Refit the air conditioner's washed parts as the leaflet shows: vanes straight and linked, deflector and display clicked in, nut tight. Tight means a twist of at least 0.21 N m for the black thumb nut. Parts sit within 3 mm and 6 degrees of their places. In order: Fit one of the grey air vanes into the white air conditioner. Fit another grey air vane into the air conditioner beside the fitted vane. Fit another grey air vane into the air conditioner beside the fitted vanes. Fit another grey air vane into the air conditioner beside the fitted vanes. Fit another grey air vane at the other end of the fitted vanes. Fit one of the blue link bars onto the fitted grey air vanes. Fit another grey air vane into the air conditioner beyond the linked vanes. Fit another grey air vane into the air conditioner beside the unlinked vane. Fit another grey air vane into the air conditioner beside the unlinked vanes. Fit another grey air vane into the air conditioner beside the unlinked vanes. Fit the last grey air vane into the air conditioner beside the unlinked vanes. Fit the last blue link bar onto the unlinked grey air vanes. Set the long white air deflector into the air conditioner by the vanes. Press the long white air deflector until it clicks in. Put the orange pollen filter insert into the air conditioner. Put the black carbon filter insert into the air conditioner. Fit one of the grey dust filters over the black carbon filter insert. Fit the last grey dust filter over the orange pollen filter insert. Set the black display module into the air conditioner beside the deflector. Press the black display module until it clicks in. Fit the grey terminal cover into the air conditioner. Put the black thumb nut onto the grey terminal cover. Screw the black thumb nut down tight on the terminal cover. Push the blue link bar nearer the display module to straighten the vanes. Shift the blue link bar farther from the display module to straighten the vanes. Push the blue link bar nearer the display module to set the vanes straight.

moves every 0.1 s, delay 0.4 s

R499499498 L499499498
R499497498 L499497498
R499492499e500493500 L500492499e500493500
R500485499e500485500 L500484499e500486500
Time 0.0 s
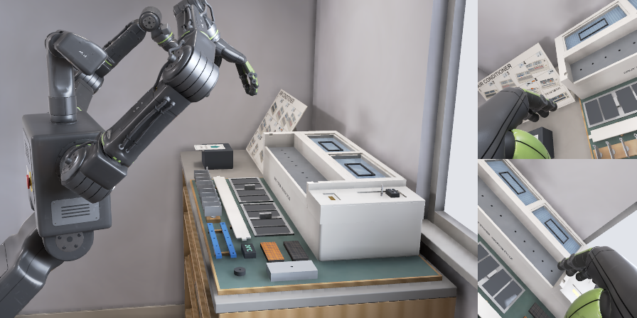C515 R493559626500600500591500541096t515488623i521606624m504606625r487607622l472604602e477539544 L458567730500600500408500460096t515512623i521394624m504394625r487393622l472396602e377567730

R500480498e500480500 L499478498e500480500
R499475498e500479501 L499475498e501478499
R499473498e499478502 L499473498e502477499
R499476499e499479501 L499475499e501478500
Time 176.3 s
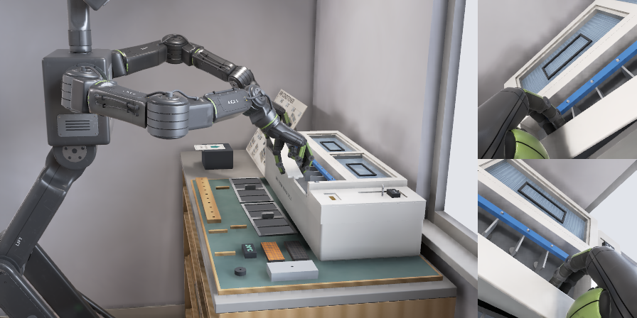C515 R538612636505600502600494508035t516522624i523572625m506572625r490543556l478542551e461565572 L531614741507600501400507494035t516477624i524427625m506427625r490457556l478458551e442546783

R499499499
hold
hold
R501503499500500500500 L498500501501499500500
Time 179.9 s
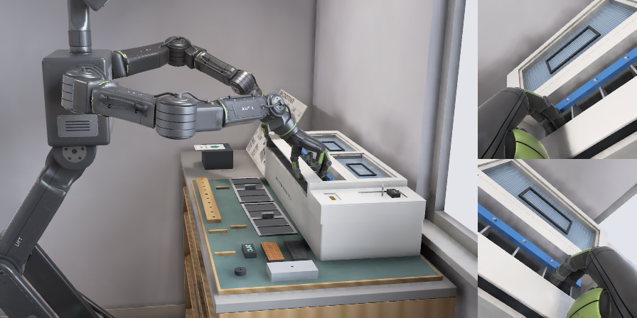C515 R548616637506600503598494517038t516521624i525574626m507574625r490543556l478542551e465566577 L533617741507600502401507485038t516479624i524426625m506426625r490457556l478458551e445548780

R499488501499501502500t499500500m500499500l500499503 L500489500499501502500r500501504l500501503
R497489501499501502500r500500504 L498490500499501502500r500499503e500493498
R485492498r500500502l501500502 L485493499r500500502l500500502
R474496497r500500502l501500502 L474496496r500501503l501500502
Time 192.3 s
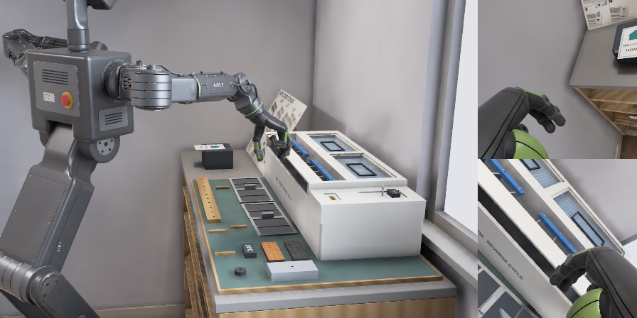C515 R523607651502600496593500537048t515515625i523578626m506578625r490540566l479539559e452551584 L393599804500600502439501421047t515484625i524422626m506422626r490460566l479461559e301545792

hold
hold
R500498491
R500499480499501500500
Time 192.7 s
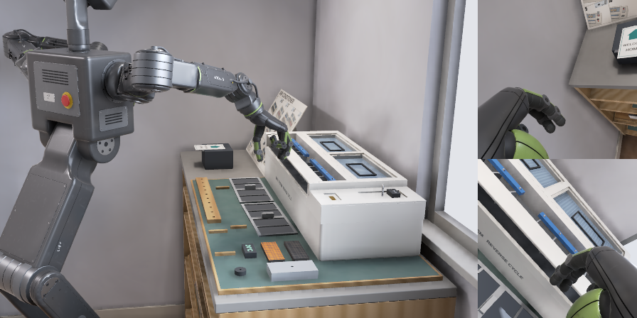C515 R523607651502600496593500537048t515515625i523578626m506578625r490540566l479539559e452542586 L393599804500600501439501421047t515484625i524422626m506422626r490460566l479461559e301545792

R499509468499503500500
R498520459500505499500
R498527456500506499500
R499530457499506500500
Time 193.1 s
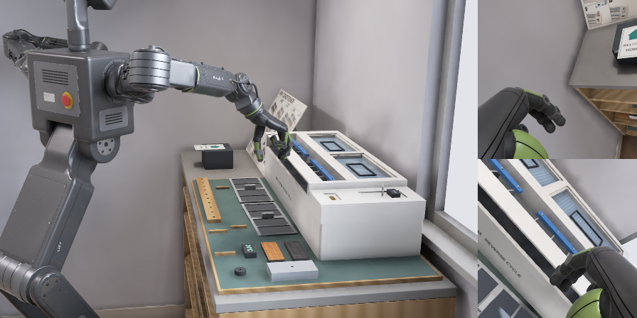C515 R523607649502600496593500537048t515515625i523578626m506578625r490540566l479539559e451542585 L393599804500600501439501421047t515484625i524422626m506422626r490460566l479461559e301545792

R500533458498505500500e489510496
R500534460499505500500e492515496
R499535461499505500500
R499536462499505499500
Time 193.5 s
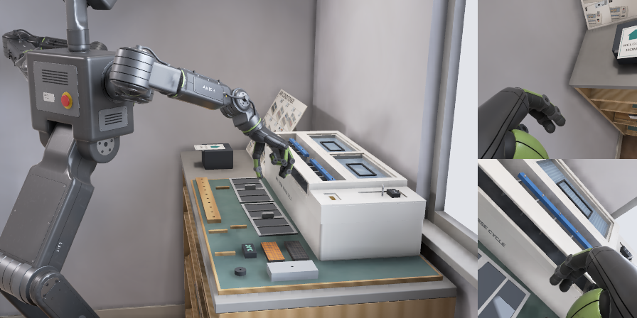C515 R523617631502600495596499529048t515515625i523578626m506578625r490540566l479539559e442541584 L393599804500600501439501421047t515484625i524422626m506422626r490460566l479461559e301545792

R499537464499506499500
R499537468498505500500
R499532477499503500500
R500524487499502500500
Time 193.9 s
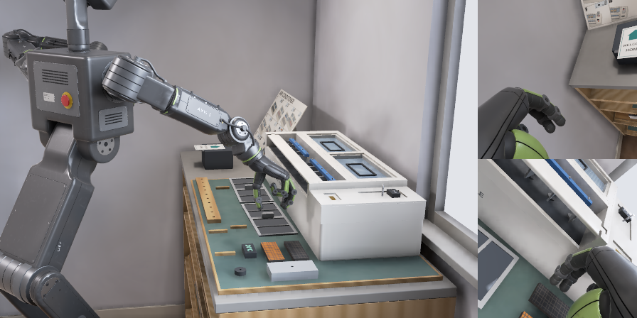C515 R523630615502600494597500523048t515515625i523578626m506578625r490540566l479539559e438546582 L393599804500600501439501421047t515484625i524422626m506422626r490460566l479461559e301545792

R500512495
hold
hold
hold
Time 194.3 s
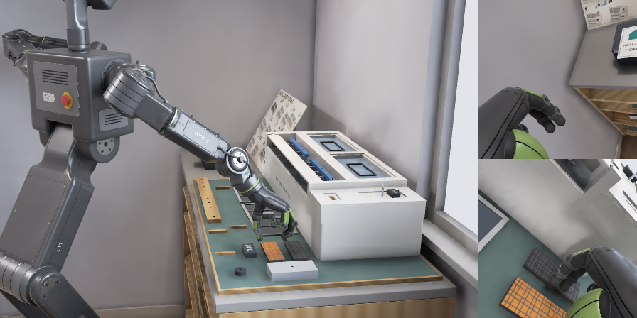C515 R523647600502600493599499516048t515515625i523578626m506578625r490540566l479539559e439554581 L393599804500600501439501421047t515484625i524422626m506422626r490460566l479461559e301545792

hold
hold
hold
R501499501
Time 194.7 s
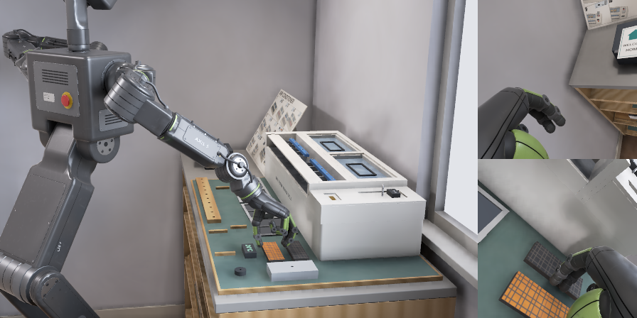C515 R523649599502600492599500515048t515515625i523578626m506578625r490540566l479539559e439557581 L393599804500600501439501421047t515484625i524422626m506422626r490460566l479461559e301545792

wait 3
R499503501
R499508501
R499510501
R500509501t500505500i500494500m500495500
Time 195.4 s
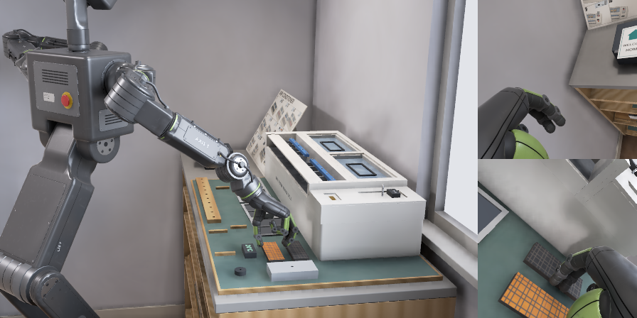C515 R524649599502600492599500515048t515515625i523578626m506578625r490540566l479539559e439557581 L393599804500600501439501421047t515484625i524422626m506422626r490460566l479461559e301545792

R500505501
R500502501t500505500i500494500m500495500
Rt500505500i500495500m500495500
R499500500t500501500i500498500m500499500
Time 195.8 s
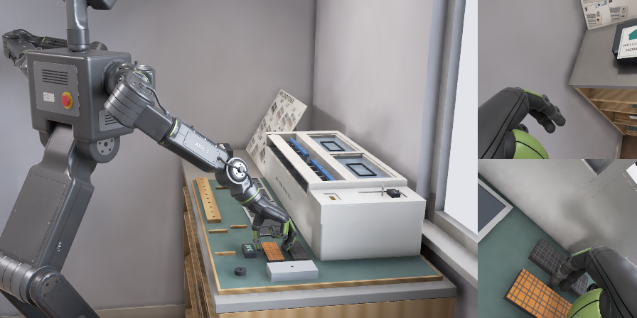C515 R523652599502600492599500515048t515515625i523578626m506578625r490540566l479539559e439560581 L393599804500600501439501421047t515484625i524422626m506422626r490460566l479461559e301545792

Rt501506499i500496499m500498499r500500499l500500499
R499498500t501511497i500494498m500496498r500500497l501500497
R499489500t501513497i499493498m500495498
R498477501t501513497i499492498m500494498r500500497l501501497
R495463502t501513498i499492499r500500497l500500498e498463502
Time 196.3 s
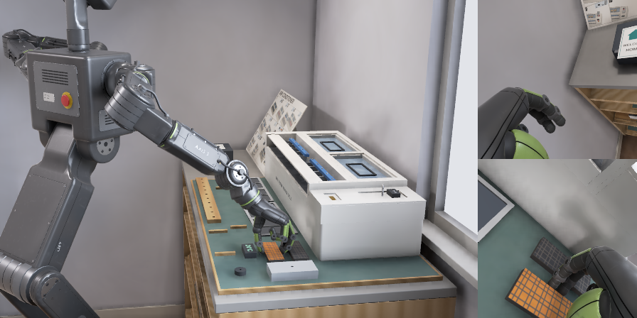C515 R523654599502600492599499515038t515520625i524572626m506573626r490540566l479539559e439562581 L393599804500600501439501421047t515484625i524422626m506422626r490460566l479461559e301545792

R494452504r500500497l500500498e496451505
R498449509r500500497l500500498e497451508
R504449514e501455511
R512452519r500501497l500501498e507462512
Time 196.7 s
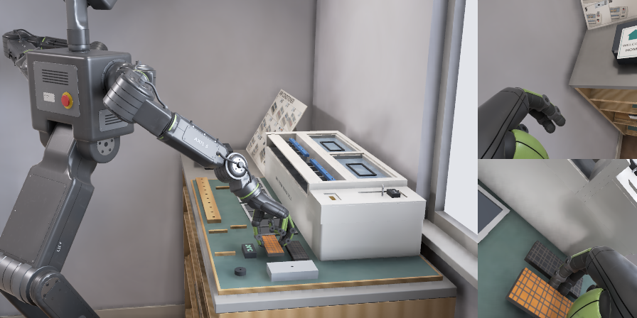C515 R522647599502600492599500515036t515521624i524571625m507572625r490540562l479540556e439557581 L393599804500600502439501421047t515484625i524422626m506422626r490460566l479461559e301545792

R519457524e512473511
R526464528e518484509
R531471530r499501499l500501499e524492507
R535476532
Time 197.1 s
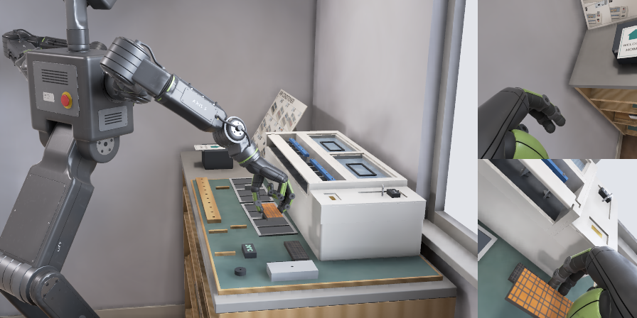C515 R522626603502600492599500515036t515521624i524571626m507572625r491540559l479540553e437537584 L393599804500600501439501421047t515484625i524422626m506422626r490460566l479461559e301545792

R537480533
R538485534500501499500r500502499
R539489534
R540492534
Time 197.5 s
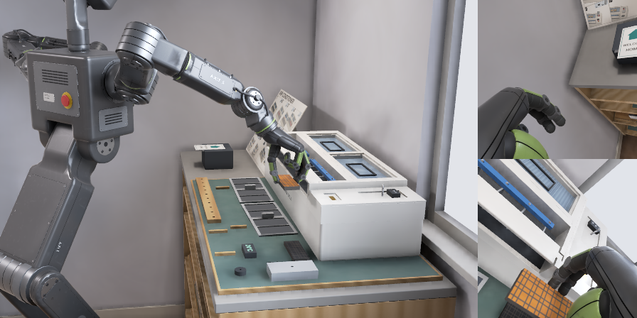C515 R534611616501600492599500516036t515521624i524571626m507572625r490541557l478541552e445528588 L393599804500600501439501421047t515484625i524422626m506422626r490460566l479461559e301545792

R540495534
R540498534
R540500534
R541502534499499499500
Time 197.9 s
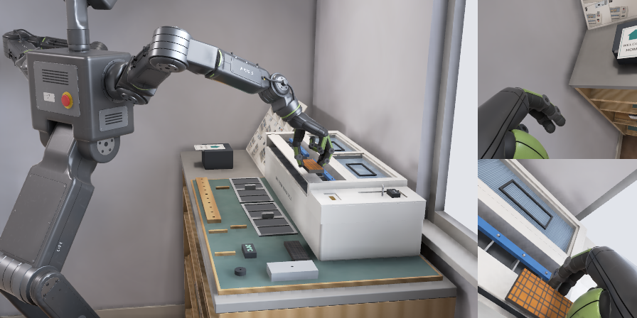C515 R551606631501600492599500515036t515521624i524571626m507572625r490543556l478541551e462531593 L393599804500600501439501421047t515484625i524422626m506422626r490460566l479461559e301545792

R541505533
R540509532
R536512529
R526513522
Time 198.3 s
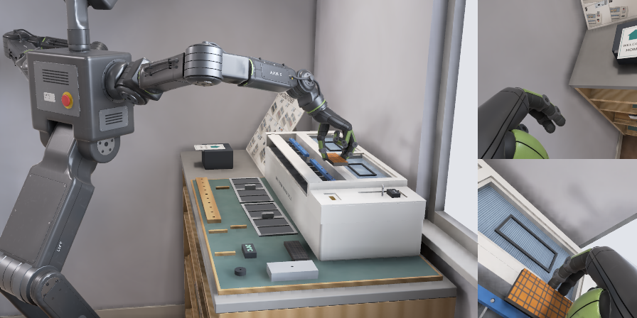C515 R566605644501600492599500515036t515521624i524571626m507572625r490543556l478541551e480540601 L393599804500600501439501421047t515484625i524422626m506422626r490460566l479461559e301545792

R516512514
R507506506
R501500502
hold
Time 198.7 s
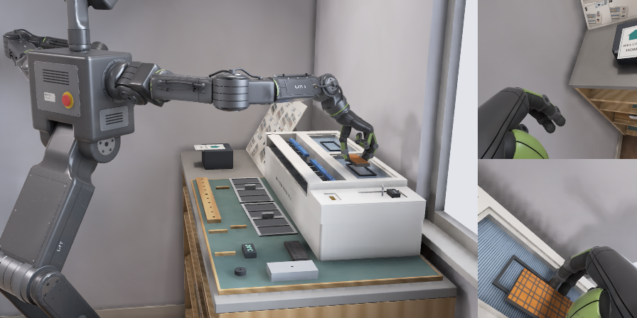C515 R585611659500600492599501515036t515521624i524571626m507572625r490543556l478541551e496558614 L394599804500600501439501421047t515484625i524422626m506422626r490460566l479461559e301545792

hold
hold
hold
R498498499
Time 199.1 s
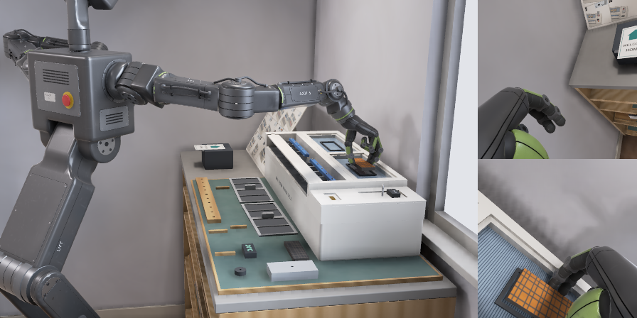C515 R588614662501600492599500515036t515521624i524571626m507572625r490543556l478541551e499564620 L393599804500600501439501421047t515484625i524422626m506422626r490460566l479461559e301545792

hold
hold
hold
hold
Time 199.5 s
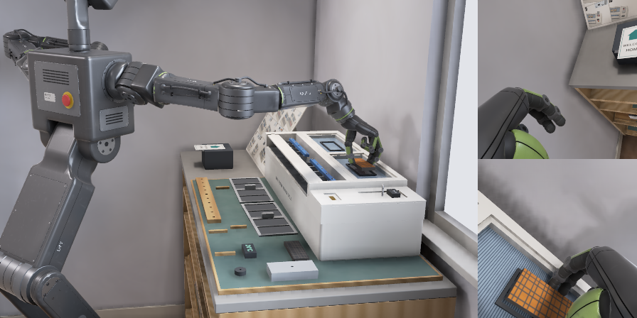C515 R588614662502600492599500515036t515521624i524571626m507572625r490543556l478541551e499564620 L394599804500600501439501421047t515484625i524422626m506422626r490460566l479461559e301545792

R498499499500501497500
R498499499499501495500
R498499499499501495500
R498500499499501495500
R498502500
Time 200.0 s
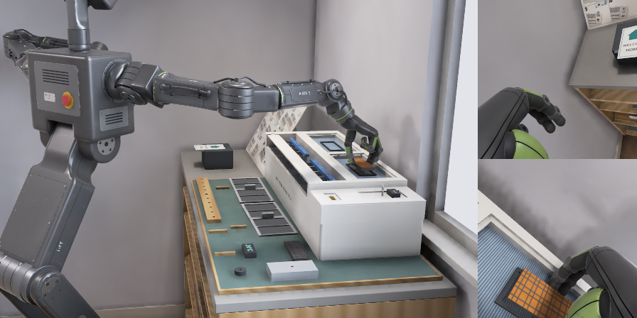C515 R588614662502600492599500515036t515521624i524571626m507572625r490543556l478541551e499563620 L393599804500600501439501421047t515484625i524422626m506422626r490460566l479461559e301545792

R498502501
R497501501500500499500
R497499501500500500500
R499498500499500505500
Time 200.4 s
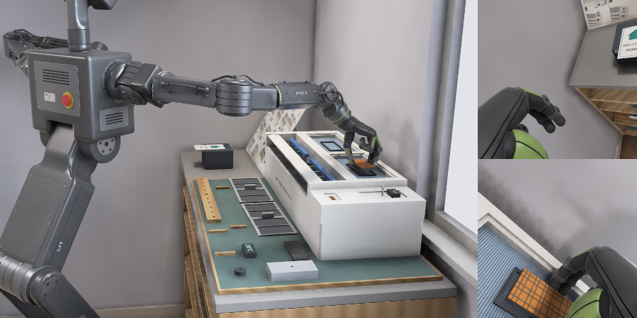C515 R588614661509599490599493514036t515521624i524571626m507572625r490543556l478541551e498561617 L393599804500600501439501421047t515484625i524422626m506422626r490460566l479461559e301545792

R500499500499500508500
R500500501501500506500
R500500500503500503500
R499499498504500501500
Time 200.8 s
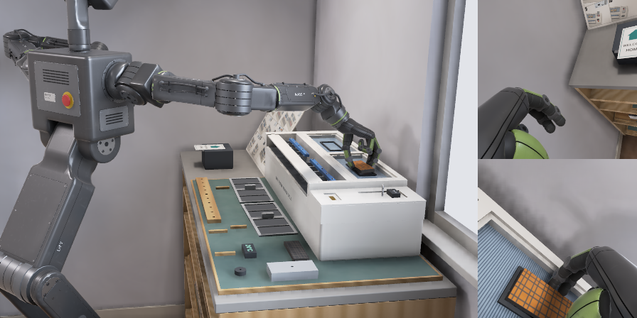C515 R588615662510599490599492514036t515521624i524571626m507572625r490543556l478541551e497561617 L394599804500600501439501421047t515484625i524422626m506422626r490460566l479461559e301545792

R498498498504500500500t501510499i499494499m500496500
Rt500503500i500498500m500499500
R499498500501500500500t500499500i500501500m500501500
R499499500t500497500i500503500m500503500
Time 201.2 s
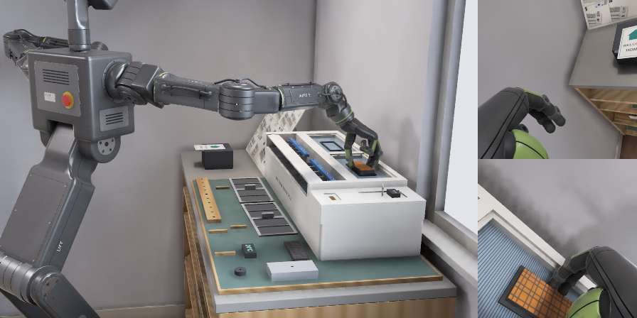C515 R588616662501600491599500514036t515521624i524571626m507572625r490543556l478541551e499564620 L394599804500600501439501421047t515484625i524422626m506422626r490460566l479461559e301545792

Rt500495500i500505500m500505500
hold
R498497500t500498500i500504500r500498503l500499502
R498492500r500497504l501498505
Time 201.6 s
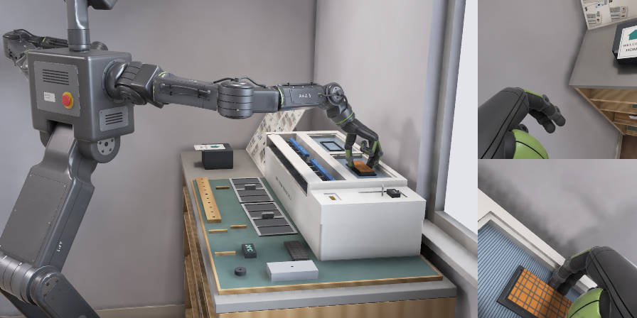C515 R588616662501600495599500514037t515520625i524572626m507572625r490543556l478541551e499563619 L393599804500600501439501421047t515484625i524422626m506422626r490460566l479461559e301545792

R498487500r500498506l500499504
R498490500
R499495500r500500502l500500502
Rr500500502
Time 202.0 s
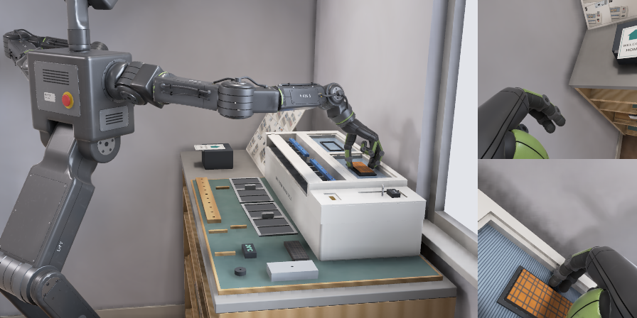C515 R588616662500600495599500514047t515515625i524577626m507577625r490543557l478541552e499563619 L394599804500600501439501421047t515484625i524422626m506422626r490460566l479461559e301545792

Rr500500502
R498497499m500501500r500500502l500500502
R495489497r500500502
R490481493r500500502
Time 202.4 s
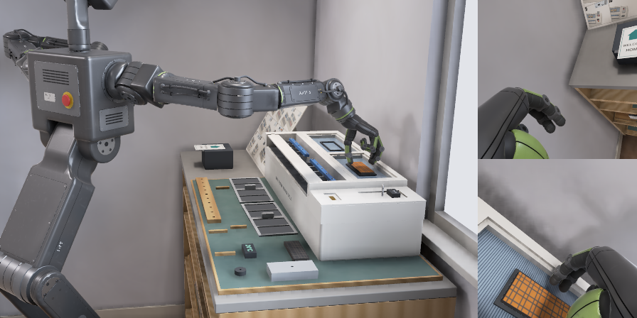C515 R588613662500600495599500514048t515515625i524578626m507577625r490540562l478540557e499563619 L393599804500600501439501421047t515484625i524422626m506422626r490460566l479461559e301545792

R480475484
R471474476l501499501e476469470
R464478470501500500500e469463468
R461485467
R460491466501500501500
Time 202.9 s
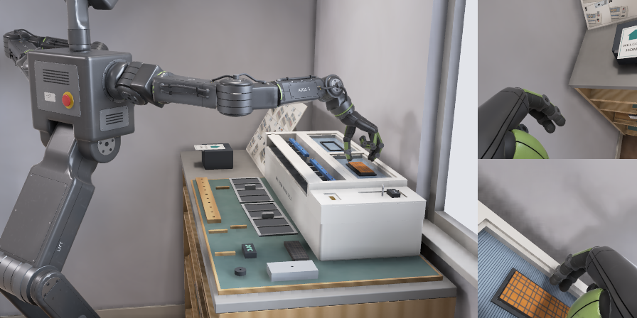C515 R586609660501600495599500514048t515515625i524578626m507578625r490540565l478540559e497560617 L394599804500600501439501421047t515484625i524422626m506422626r490460566l479461559e301545792

R460495466
R460498466501500501500
R461501466
R461506465501500501500
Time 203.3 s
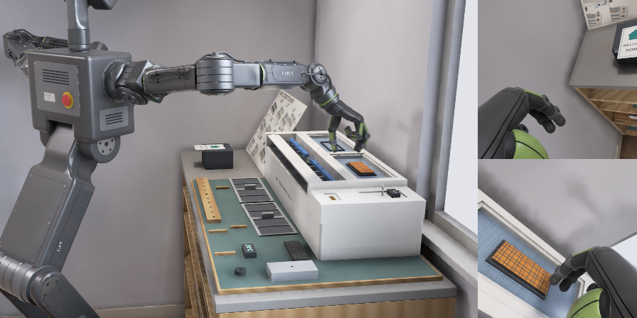C515 R573600648501600496599499514048t515515625i524578626m507578625r490540566l479539560e484545603 L393599804500600501439501421047t515484625i524422626m506422626r490460566l479461559e301545792

R462509466
R464513467501499500500
R466518468
R468523468501500501500e468507489
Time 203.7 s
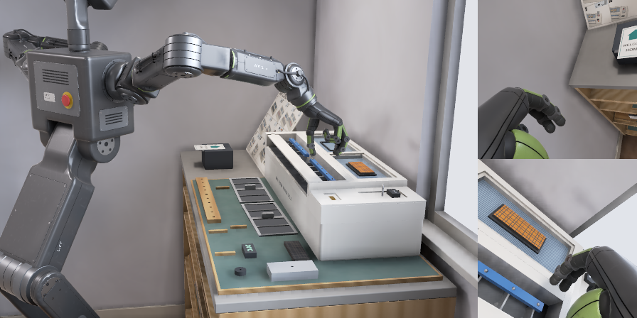C515 R556600633501600497599499514048t515515625i524578626m507578625r490540566l479539560e466534594 L393599804500600501439501421047t515484625i524422626m506422626r490460566l479461559e301545792

R471528470501500501500
R476534473
R480539476501500501500
R487543481
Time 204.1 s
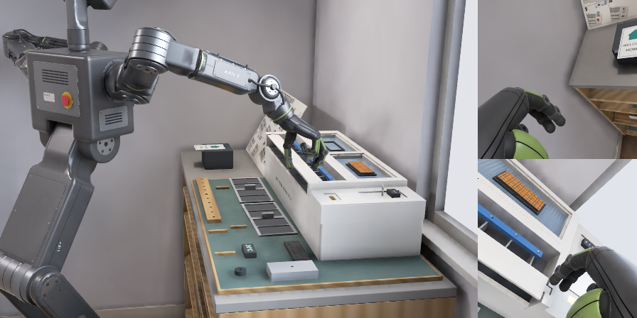C515 R541606618501600498599499515048t515515625i524578626m507578625r490540566l479539560e449531588 L393599804500600501439501421047t515484625i524422626m506422626r490460566l479461559e301545792

R493546485
R500548491500499500500e516526497
R505546495e519529498
R506537498
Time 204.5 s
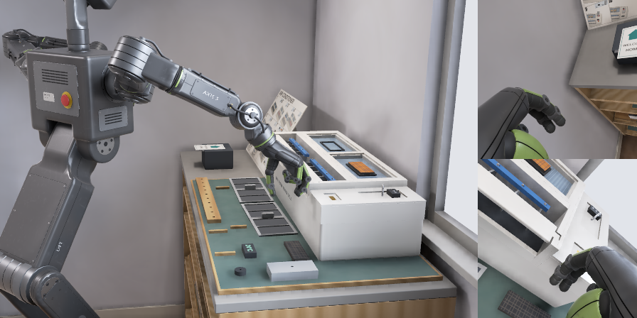C515 R530621605501600500599500515048t515515625i524578626m507578625r490540566l479539560e441537585 L393599804500600501439501421047t515484625i524422626m506422626r490460566l479461559e301545792

R505525499
R502512500
hold
hold
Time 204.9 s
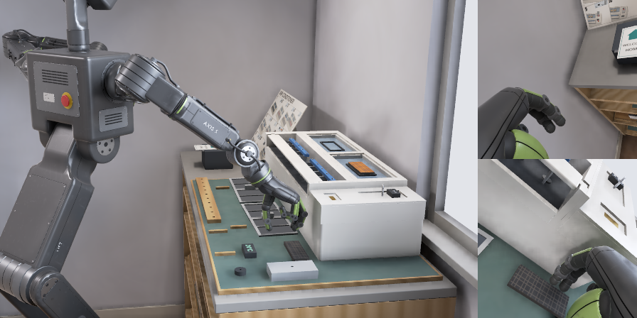C515 R529642601500600501599500515048t515515625i524578626m507578625r490540566l479539560e447547583 L393599804500600501439501421047t515484625i524422626m506422626r490460566l479461559e301545792

R500502501
R501506502
R501507502
R500506501
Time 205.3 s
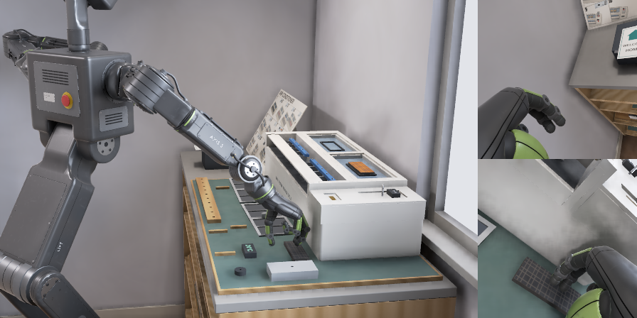C515 R531649600500600500599500515048t515515625i524578626m507578625r490540566l479539560e450552583 L393599804500600501439501421047t515484625i524422626m506422626r490460566l479461559e301545792

R500503501
R499500501
R494500500500500500500
R489500499
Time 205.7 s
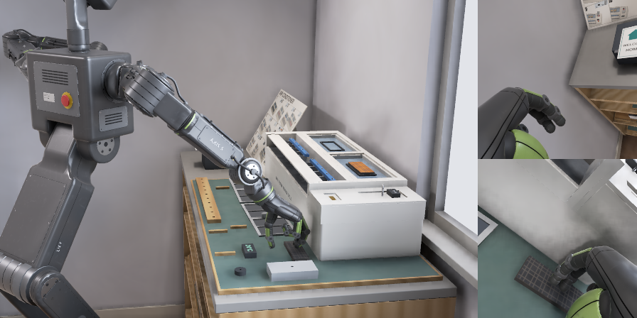C515 R531651600500600500599500515048t515515625i524578626m507578625r490540566l479539560e450554583 L393599804500600501439501421047t515484625i524422626m506422626r490460566l479461559e301545792

R486500498i500499499
R486500499
R488499499
R492497500i500499500
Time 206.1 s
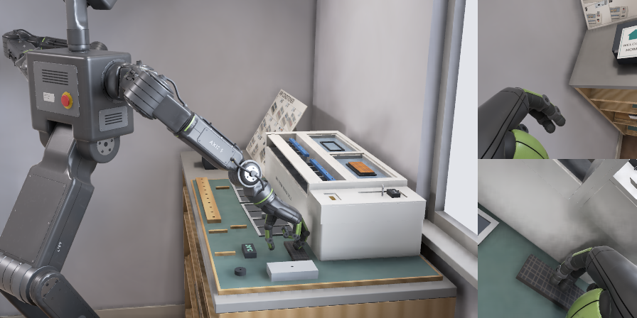C515 R531652600501600500599499515048t515515625i524579626m507578625r490540566l479539560e449555583 L393599804500600501439501421047t515484625i524422626m506422626r490460566l479461559e301545792

R501492501
R511489502
R517492503
R518496503i500501500
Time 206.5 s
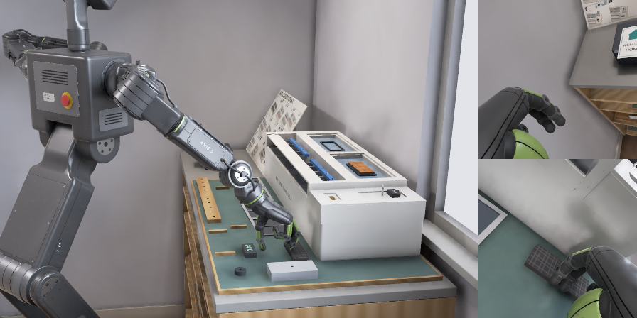C515 R525652599501600500599499515048t515515625i524578625m507578625r490540566l479539560e444555582 L393599804500600501439501421047t515484625i524422626m506422626r490460566l479461559e301545792

R512497503
R504498501
hold
hold
